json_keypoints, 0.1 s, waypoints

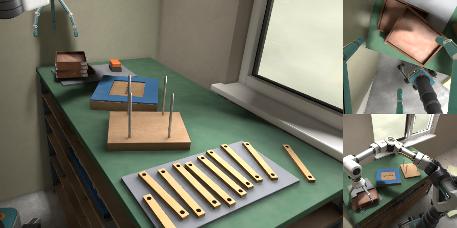R 592 -225 1001, 0 0 -100, -97 -23 0, 175, tips 0 -94 200, 81 47 199, -81 47 199. Base. Camera -809 -496 1290, 88 -18 -44, -16 -98 8
{"arm": {"points": [592.1, -224.9, 1121.1, 687.0, -202.8, 1001.2, 497.2, -247.0, 1001.1], "thumb": [0.0, -94.2, 200.0], "index": [81.5, 47.2, 199.4], "middle": [-81.5, 47.2, 199.4]}, "base": [0.0, 0.0, 0.000]}

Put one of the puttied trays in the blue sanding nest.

{"arm": {"points": [587.5, -252.9, 1100.9, 682.1, -226.8, 981.5, 494.2, -278.6, 980.3], "thumb": [0.0, -93.4, 200.4], "index": [81.4, 47.6, 199.7], "middle": [-81.5, 47.6, 199.6]}, "base": [0.1, -0.1, 0.001]}
